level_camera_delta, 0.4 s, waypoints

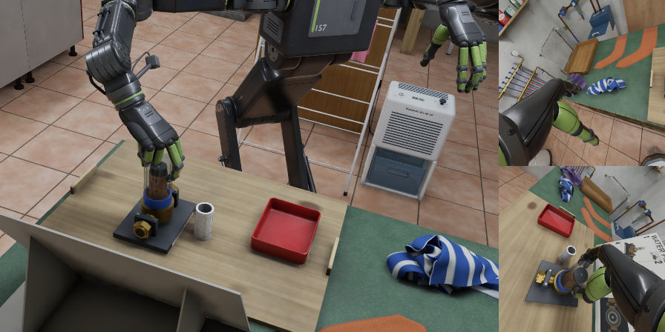R -104 618 843, 1 100 1, 86 -1 -52, 48, tips 14 16 124, 24 79 126, 6 80 126, -10 43 56, -22 42 51. L 456 414 989, 0 100 0, -43 0 90, 96, tips 15 12 123, 21 -106 124, 4 -106 125, -13 -107 122, -28 -104 102. Base. Camera 777, 7 57 82, 99 -12 0

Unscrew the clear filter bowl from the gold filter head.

R498498498498423500498t500499500i500501500m500501500r500500500l501499501 L500500500500500500500 B500500500
